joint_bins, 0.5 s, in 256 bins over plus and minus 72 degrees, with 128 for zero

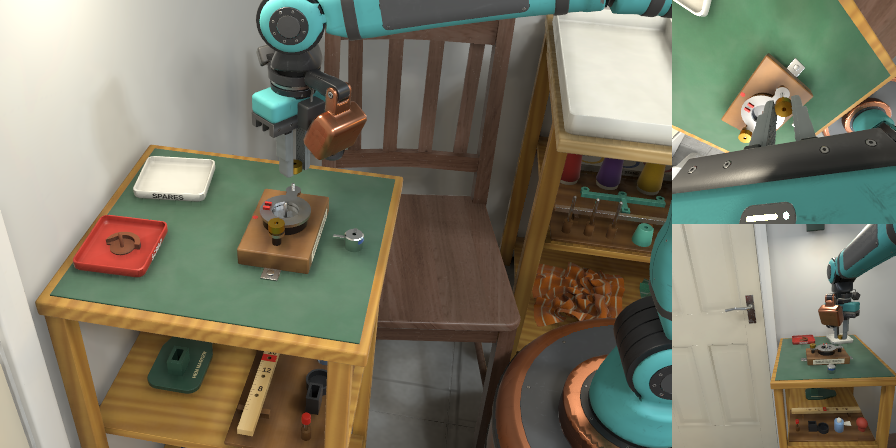R joints 4 1 101 0 78 -139, 664 -39 935, 0 0 -100, -71 -71 0, 20. Camera 592 865 1523, 1 -79 -61, -100 -4 3

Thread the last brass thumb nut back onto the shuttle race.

128 128 130 128 126 124 0
